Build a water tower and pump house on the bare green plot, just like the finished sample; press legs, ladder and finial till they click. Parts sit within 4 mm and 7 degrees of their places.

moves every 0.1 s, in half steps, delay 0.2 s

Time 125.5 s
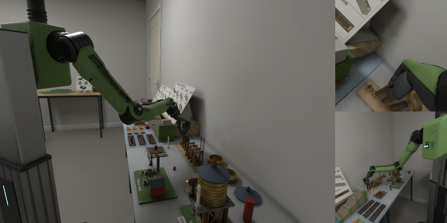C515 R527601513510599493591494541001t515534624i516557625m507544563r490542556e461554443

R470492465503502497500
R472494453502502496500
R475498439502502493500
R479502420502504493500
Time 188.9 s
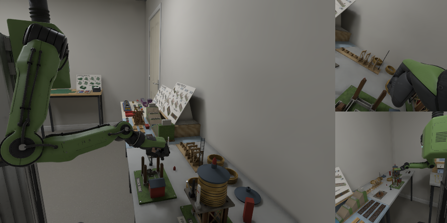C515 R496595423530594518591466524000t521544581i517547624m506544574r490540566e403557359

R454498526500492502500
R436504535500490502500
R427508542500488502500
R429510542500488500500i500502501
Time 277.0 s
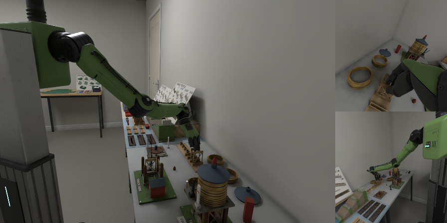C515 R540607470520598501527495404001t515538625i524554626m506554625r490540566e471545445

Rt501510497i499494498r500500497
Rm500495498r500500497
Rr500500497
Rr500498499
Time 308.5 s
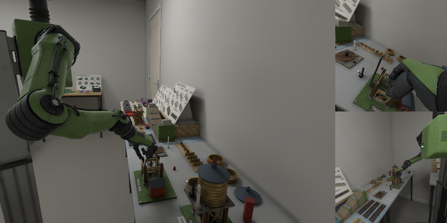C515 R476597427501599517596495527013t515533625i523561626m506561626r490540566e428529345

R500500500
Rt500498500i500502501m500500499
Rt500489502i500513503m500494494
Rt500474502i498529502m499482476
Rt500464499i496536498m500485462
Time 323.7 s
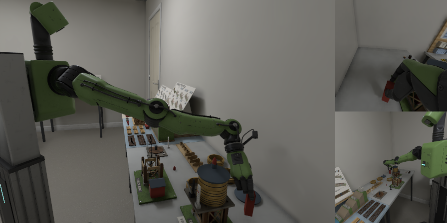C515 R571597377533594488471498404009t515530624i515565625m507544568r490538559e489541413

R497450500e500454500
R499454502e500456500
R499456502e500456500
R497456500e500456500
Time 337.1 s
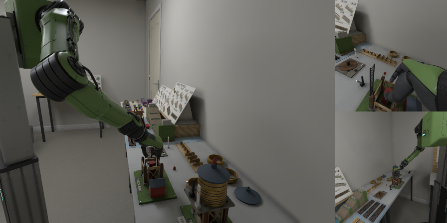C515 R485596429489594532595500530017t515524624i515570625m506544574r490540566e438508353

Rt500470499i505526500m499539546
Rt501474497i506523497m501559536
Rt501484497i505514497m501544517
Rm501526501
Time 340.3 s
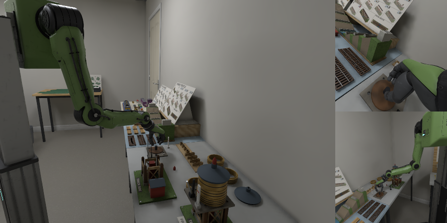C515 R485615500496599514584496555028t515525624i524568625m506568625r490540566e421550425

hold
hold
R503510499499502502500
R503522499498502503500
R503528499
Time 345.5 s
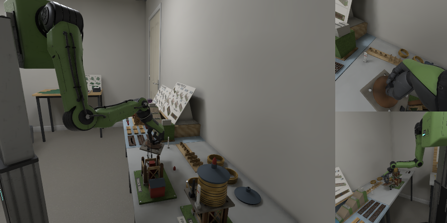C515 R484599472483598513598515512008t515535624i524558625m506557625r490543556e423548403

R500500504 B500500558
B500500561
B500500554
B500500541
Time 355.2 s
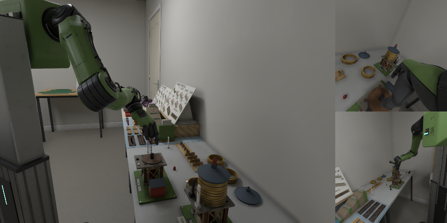C515 R484579430521598500557488418033t515514625i515580626m506543575r490540566e449521380

Rt500508500i500488500 B500500489
Rt500509500i500487500 B500500472
R499500499t500510500i500494500 B500500457
Rt500504500i500495500 B500500453
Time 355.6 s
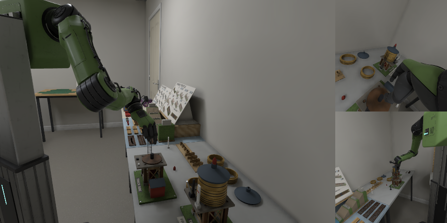C515 R484579424521598499552488416014t515525625i515566626m506543575r490540566e447521377

Ri500497499 B500500462
Rt500504498i500492498m500500499 B500500480
Rt500502500i500499500
hold
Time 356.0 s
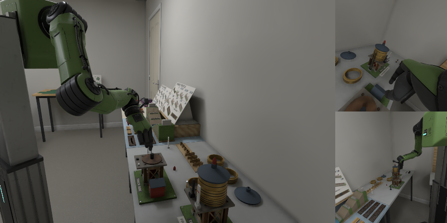C515 R482579413520598497544488411008t515529624i516561625m506543574r490540566e440521368

hold
hold
hold
R500500500
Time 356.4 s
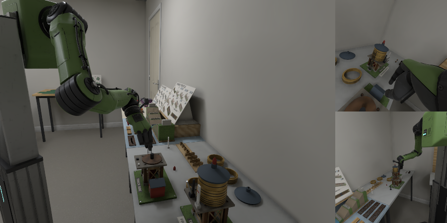C515 R482579413520598497545488411007t515530625i516562626m506543574r490540566e441521368

hold
hold
hold
hold
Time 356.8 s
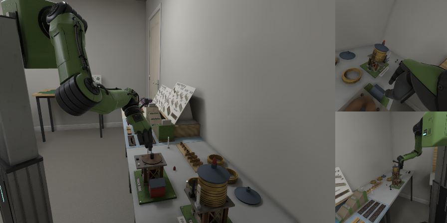C515 R482579414520598497545488411007t515530625i516562626m506543574r490540566e441521369

R501498506500492503500
R502498514498484506500
R504496522499476509500
R505494528497468510500
R505494531496464512500
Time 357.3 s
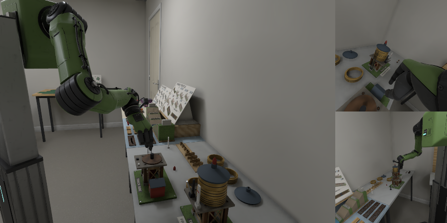C515 R483579415517598498552489415007t515530625i516562626m506543574r490540566e441521369

R504496532496464512500
R503496534497462510500
R503496534497462510500
R502496531496462509500
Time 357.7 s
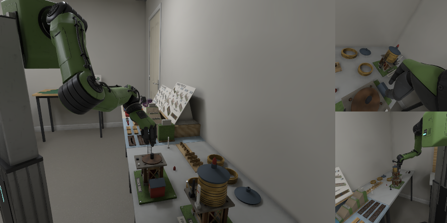C515 R484578423508600499575493434007t515530625i516562626m506543574r490540566e443520369

R504496532496462509500
R501498533495462507500
R500498534495462507500
R500498534497460505500
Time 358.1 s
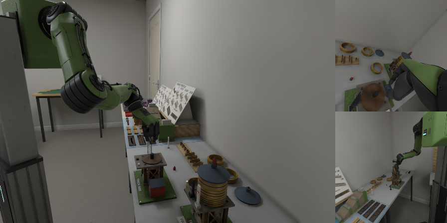C515 R484577430502600497591497458007t515530625i516562626m506543574r490540566e444519369

R500498534497462505500
R499498536497462505500
R498498538498462503500
R497500535496460502500
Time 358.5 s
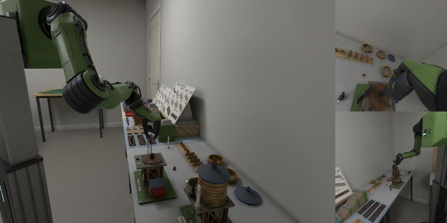C515 R484577436500600495598499482007t515530625i516562626m506543574r490540566e445520370

R496502534497460500500
R496504534497462500500
R496506534496462499500
R497510532497462498500
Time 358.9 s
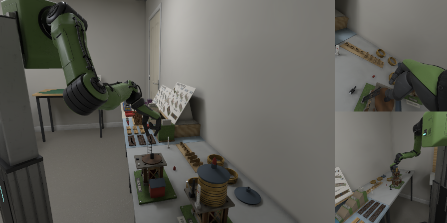C515 R483577444501600492599500515007t515530625i516562626m506543574r490540566e444522371

R496512529497460498500
R496516527495460497500
R498520523495462494500
R498522520495462494500
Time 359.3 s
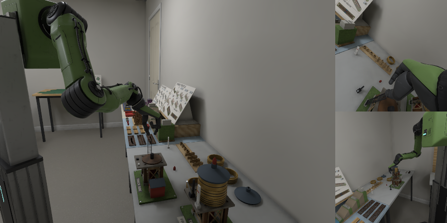C515 R483579450505599489592500539007t515530625i516562626m506543574r490540566e441525373

R496526519495462494500
R496528517494462491500
R498530513494462491500
R497532510494464488500
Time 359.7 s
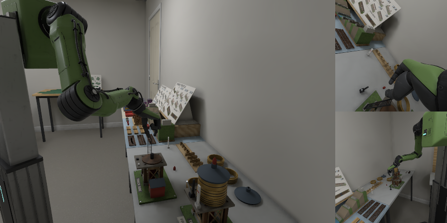C515 R483585455515598487575497566007t515530625i516562626m506543574r490540566e437528374

R497532510494464488500
R496532509495464487500
R494534508493464485500
R494536508494464484500
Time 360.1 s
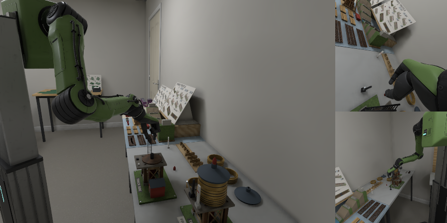C515 R483591457525596488557496582007t515530625i516562626m506543574r490540566e432530374

R494534508496466482500
R495534507494466481500
R494534505493468478500
R494534505493468478500
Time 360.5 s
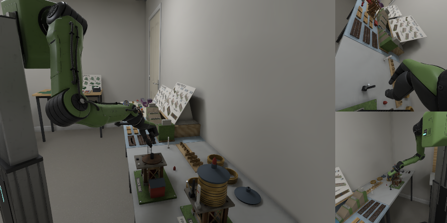C515 R482598459540592492533494594007t515530625i516562626m506543574r490540566e427533376

R492534504495470477500
R491532506496472478500
R492528504496476478500
R493522503497482483500
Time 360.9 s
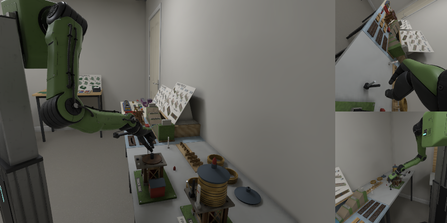C515 R482606460557582500507495600007t515530625i516562626m506543574r490540566e421536378

R496514502498488489500
R497508500497494493500
R498502499500498497500
hold
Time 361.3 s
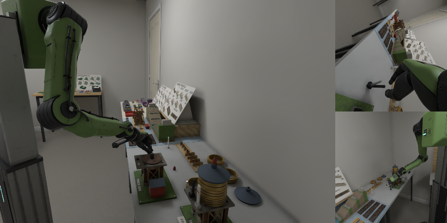C515 R481609461564577505497496600007t515530625i516562626m506543574r490540566e419537380

R500500500500500500500
hold
R500502500
R502512501
R502524501
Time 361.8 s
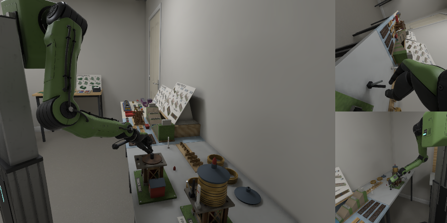C515 R481609461565576505497496600007t515530625i516562626m506543574r490540566e419537380

R500528503498500499500
R499526502498500499500
R500516500
R500506500
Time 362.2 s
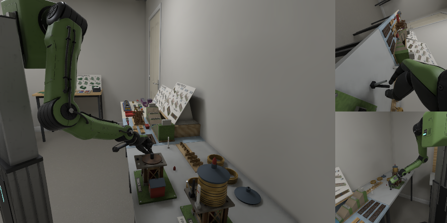C515 R481614461565576504497497600007t515530625i516562626m506543574r490540566e417540383

hold
hold
Rt500506500i500495500
hold
Rt500506500i500494500m500500501
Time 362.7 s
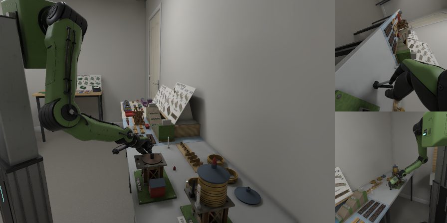C515 R481615461565576504497497600007t515531625i516562626m506543574r490540566e417540384

Rt500506500i501494500
Rt500506500i501494500
Rt500503499i500497499
Rt501506497i501493497m500500498r500500499
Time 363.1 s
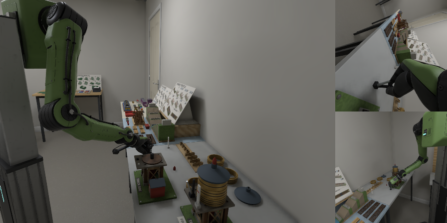C515 R481615461565576504497497600000t515537625i516556626m506543575r490540566e417540384

Rt501508496i501491496m500500497r500500497
Rt501509497m500500497
Ri501492498m500500497r500500497
Rm500500497r500500497
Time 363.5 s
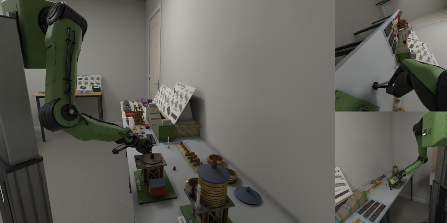C515 R481615461565576504497497600000t515538624i516554625m506544572r490541563e417540384

Rm500500497
Rm500500497r500500497
Rr500498499
hold
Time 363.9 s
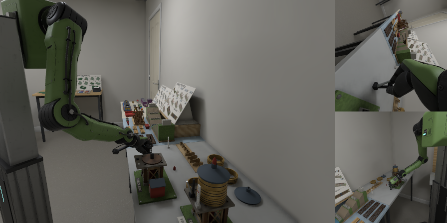C515 R481615461565576504497497600000t515538624i516555626m506544568r490540559e417540384

Rr500499499
Rr500499499
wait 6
R500486500
R500470500503498500500
R498460499503496500500
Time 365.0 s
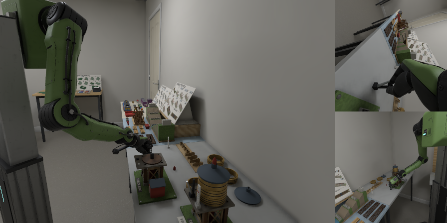C515 R481615461565576504497497600000t515538624i516555626m506544567r490538558e417540383

R495456497503496500500
R483446490504494501500
R468440482505490503500
R461432472505486506500
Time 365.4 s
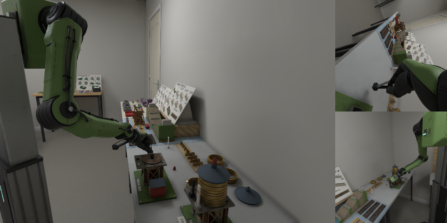C515 R481606461565575508494495600000t515538624i516555626m506544567r490538558e420535376

R460428467504480508500
R467434464500472507500
R478448469497468505500
R486464478493468503500
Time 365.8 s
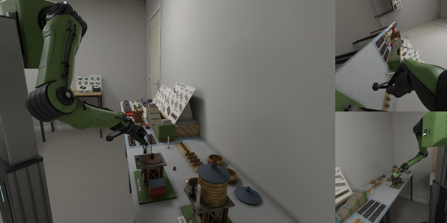C515 R471590454559579519479492597000t515538624i516555626m506544567r490538558e430518361

R490476486493472500500
R493484490494478498500
R496490492496484499500
R498496496498492499500
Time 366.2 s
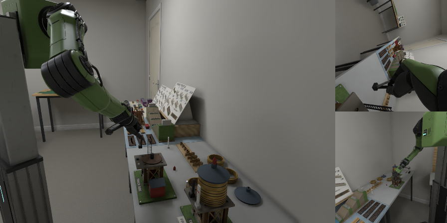C515 R469584451553580527460496591000t515538624i516555626m506544567r490538558e445503358

hold
hold
hold
B500500495
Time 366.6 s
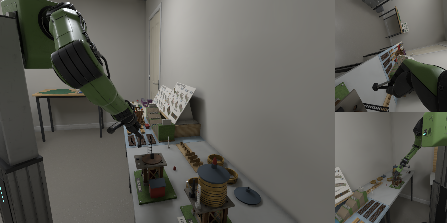C515 R469584450553580528456497590000t515538624i516555626m506544567r490538558e447501358

B500500481
B500500462
R499500497 B500500448
B500500445
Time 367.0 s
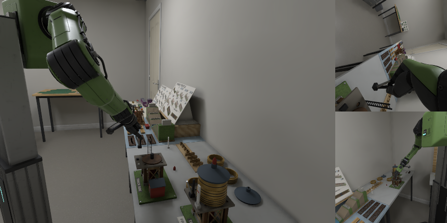C515 R469584445554580525461497592000t515538624i516555626m506544567r490538558e443501354

B500500453
B500500469
hold
hold
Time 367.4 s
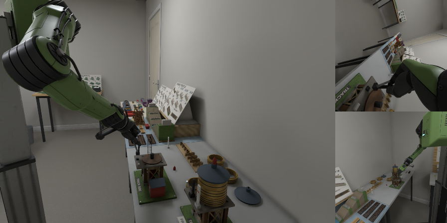C515 R469584430557580518475497597000t515538624i516555626m506544567r490538558e431501344

hold
hold
hold
hold
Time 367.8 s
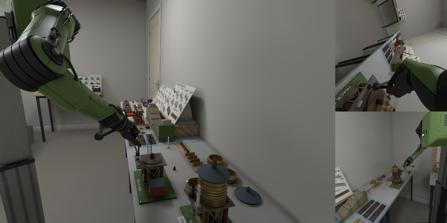C515 R470584430557580518474497597000t515538624i516555626m506544567r490538558e431501344

R499502497501498503500
R499504493503496503500
R497506492503496503500
R497506492504498502500
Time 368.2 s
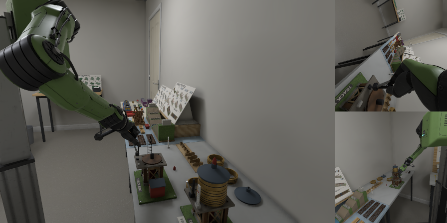C515 R469584430556581519473496596000t515538624i516555626m506544567r490538558e432500343

R498508495504500500500
R497510497507502499500
R500510500506504496500
R502506501503504497500
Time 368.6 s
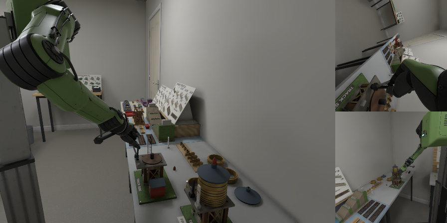C515 R469586428556580523473491596000t515538624i516555626m506544567r490538558e430501343

R501504503503502499500
R501502503503502499500
R500504500
hold
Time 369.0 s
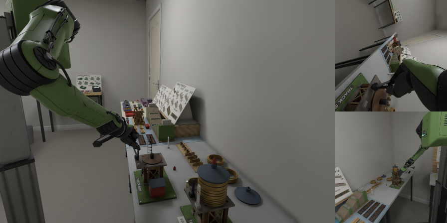C515 R469587429557579523475490596000t515538624i516555626m506544567r490538558e427504344

hold
R500502500
hold
R500502500
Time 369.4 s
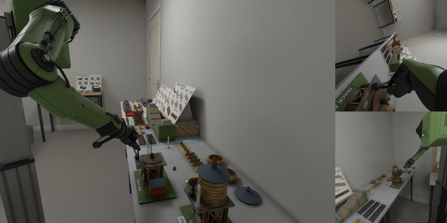C515 R469588429557579523475490596000t514538624i516555626m506544567r490538558e426504344

hold
hold
hold
R502492501497498503500
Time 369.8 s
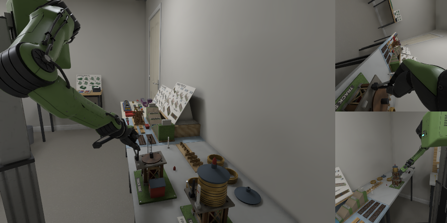C515 R469588429557579523475490596000t514538624i516555626m506544567r490538558e426504344

R503484503492496503500
R503482503492494503500
R503484503494496504500
R500488504495498502500
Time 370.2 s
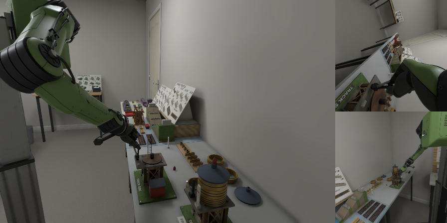C515 R470585429555581522472493596000t514538624i516555626m506544567r490538558e431500343

R500492504
R499496502498500499500
hold
hold
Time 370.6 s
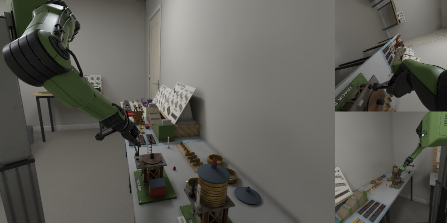C515 R470584429554582520472496596000t514538624i516555626m506544567r490538558e435498344

hold
R498504499504500500500
R497508497507500499500
R497508497507498499500
R497506497
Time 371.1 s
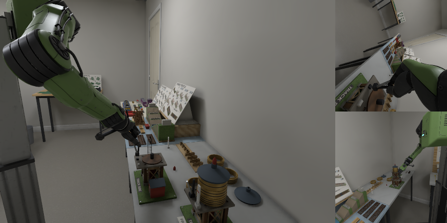C515 R469584429554581521472494596000t514538624i516555626m506544567r490538558e433499343

R499508497505502498500
R499512497505504498500
R498508499505504498500
R500506500
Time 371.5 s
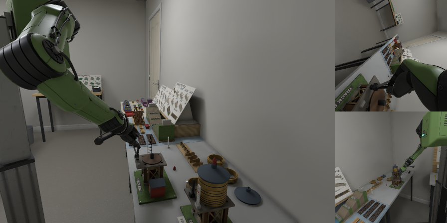C515 R469586429555580524472490595000t514538624i516555626m506544567r490538558e429502343

R501504503501502498500
R501504503501504498500
hold
R500502500503502499500
